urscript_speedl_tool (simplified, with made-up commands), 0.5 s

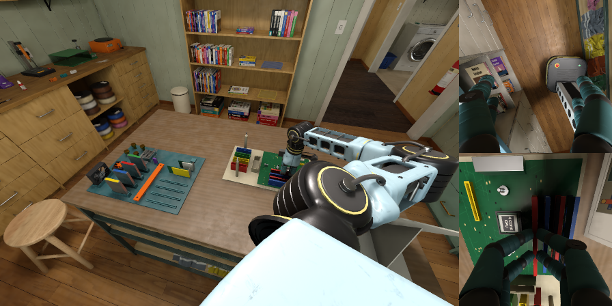R 250 591 495, 1 100 5, -27 5 -96, 0, tips 19 -9 130, 19 7 130, -19 7 131, -19 -9 130. L -409 427 -232, 0 100 0, 58 0 82, 112, tips 19 66 131, 19 -66 131, -19 -66 131, -19 66 131. Base. Head -55 44. Camera 659, 0 70 72, 100 0 0

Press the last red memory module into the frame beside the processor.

right: speedl(in_tool([0.000, 0.002, 0.022, 0.00, 0.00, 0.00]), a=5)
right: rq_move(255)
right: set_thumb([0.000, 0.000, 0.000])
right: set_index([0.000, 0.000, 0.000])
right: set_middle([0.000, 0.000, 0.000])
right: set_ring([0.000, 0.000, 0.000])
left: speedl(in_tool([-0.001, -0.001, 0.000, 0.00, 0.00, 0.00]), a=5)
left: rq_move(0)
left: set_thumb([0.000, 0.000, 0.000])
left: set_index([0.000, 0.000, 0.000])
left: set_middle([0.000, 0.000, 0.000])
left: set_ring([0.000, 0.000, 0.000])
set_base([0.000, 0.000, 0.000])
set_head([0.00, 0.00])
